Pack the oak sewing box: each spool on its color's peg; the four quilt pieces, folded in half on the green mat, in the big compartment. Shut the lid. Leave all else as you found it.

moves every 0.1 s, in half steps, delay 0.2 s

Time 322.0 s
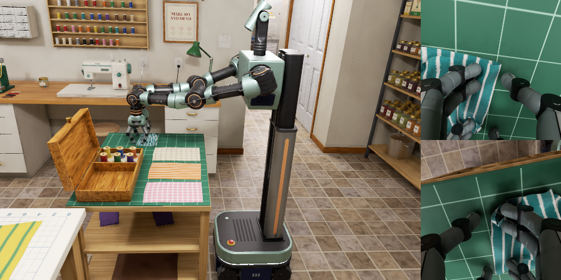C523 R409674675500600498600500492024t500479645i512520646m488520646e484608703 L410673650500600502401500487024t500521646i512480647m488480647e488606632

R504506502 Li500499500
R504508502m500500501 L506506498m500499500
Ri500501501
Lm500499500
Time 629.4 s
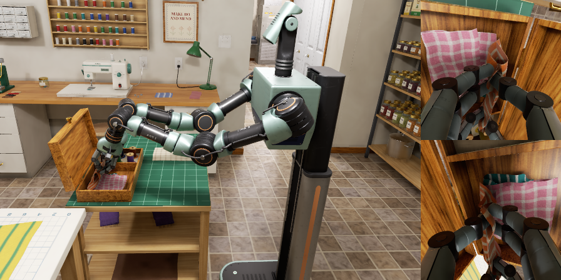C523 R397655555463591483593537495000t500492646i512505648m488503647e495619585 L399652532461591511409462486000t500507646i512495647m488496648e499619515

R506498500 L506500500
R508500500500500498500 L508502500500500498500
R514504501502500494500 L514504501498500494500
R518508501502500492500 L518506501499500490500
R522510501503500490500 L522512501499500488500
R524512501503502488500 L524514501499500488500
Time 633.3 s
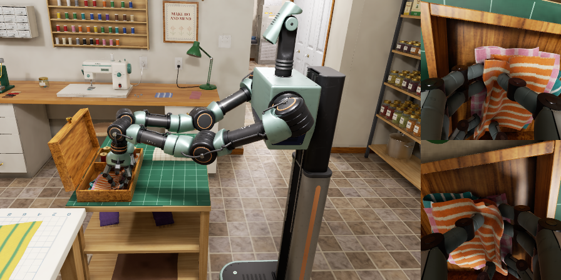C523 R411668556489599493599510496016t500483645i512516646m488516646e494617585 L413668533488599505402489485016t500517645i512484647m488484646e499618516

R516486501503500490500 L516488501499500490500
R518486501503500490500 L516486501497500490500
R516486501503500490500 L516486501497500490500
R516484501503500490500 L516484501498500492500
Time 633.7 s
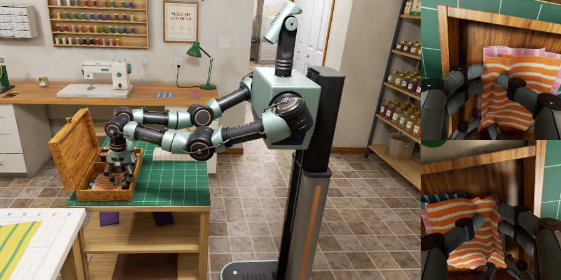C523 R413666556496600494600503496016t500483645i512516646m488516646e492613585 L415666533496600504401497485016t500517645i512484647m488484646e496614515

R514484503 L514484501500500492500
R512486503502500496500 L512484501500500494500
R508488500500500496500 L508488500
R508490500 L508492500
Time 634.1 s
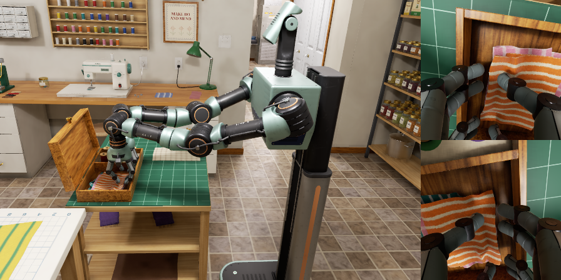C523 R416663556502600496600498496016t500483645i512516646m488516646e490610584 L418663533502600503401503485016t500517645i512484647m488484646e495611515

R506490502 L506490500
R506488500502500500500 L506486500498500500500
R504476500 L504476500
R504466500 L504468500
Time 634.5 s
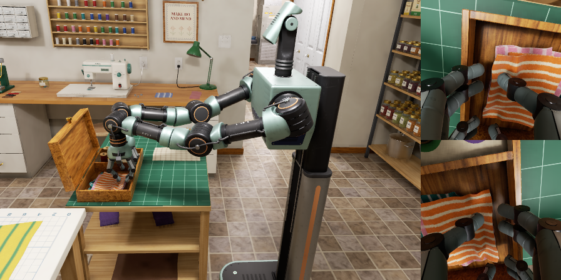C523 R416662557504600496600496496016t500483645i512516646m488516646e490609584 L418661533503600503401503485016t500517645i512484647m488484646e495611516

R502458502 L502460498
R502454500500500502500 L500454498
R498452500500500504500 L498452498500500502500
R496454500 L496454500498500504500
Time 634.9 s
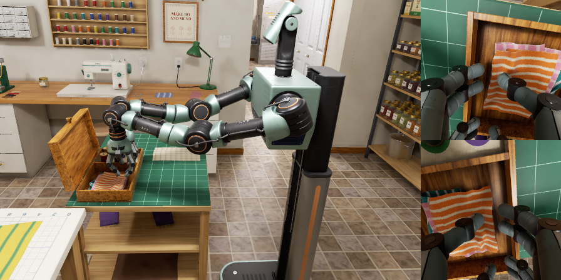C523 R416655556503600497600496496016t500483645i512516646m488516646e490607584 L418655533503600502401503485016t500517645i512484647m488484646e494609516

R496458502502500502500 L494458500498500504500
R496464502500500504500 L496464500500500502500
R498476500 L498474498
R500484500 L500482498500500502500
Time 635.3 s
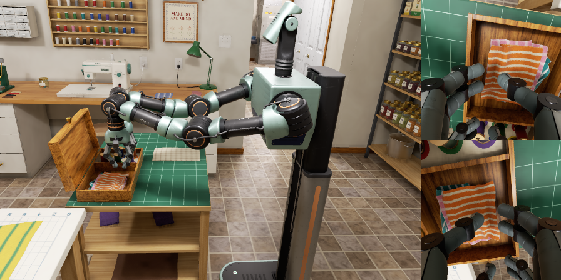C523 R415646556501600497600499496016t500483645i512516646m488516646e488603584 L416646533501600501401501485016t500517645i512484647m488484646e493604516

R502490500
hold
R504498502 L504498500
hold
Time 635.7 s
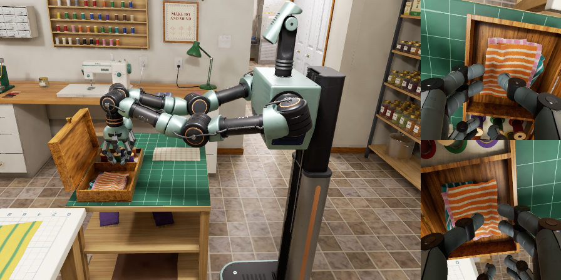C523 R414643556500600497600500496016t500483645i512516646m488516646e488601584 L416643533500600502401500485016t500517645i512484647m488484646e492602516

hold
R504498500
B499498500
B494492500
B488483499
B482474499
